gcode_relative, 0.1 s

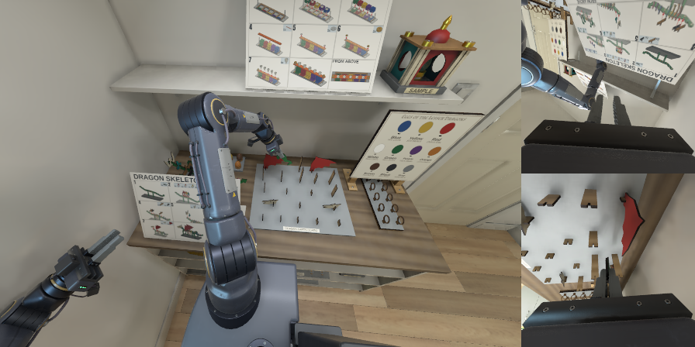R -79 -704 174, -50 -12 -86, 14 -99 6, 3. L 398 -231 270, -56 -82 14, 82 -57 -8, 18. Base. Head -86 49. Camera -22 -80 760, 5 -65 -76, -100 -7 0

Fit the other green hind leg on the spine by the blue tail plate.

T1 G91 G1 X16.3 Y16.7 Z1.4 A2.6 B-0.6 C-0.8 S0.4
